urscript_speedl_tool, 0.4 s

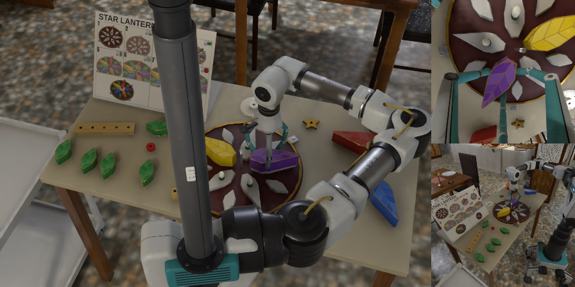R 104 1242 950, 0 100 -1, -2 1 100, 64, tips 0 -39 199, 33 19 200, -33 19 199. Base. Camera 1304, -3 78 63, 100 4 0

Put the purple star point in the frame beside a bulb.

speedl(in_tool([0.001, 0.000, 0.025, 0.00, 0.00, 0.00]), a=5)
rq_move(184)
set_thumb([0.000, 0.000, 0.000])
set_index([0.000, 0.000, 0.000])
set_middle([0.000, 0.000, 0.000])
set_base([0.000, 0.000, 0.000])
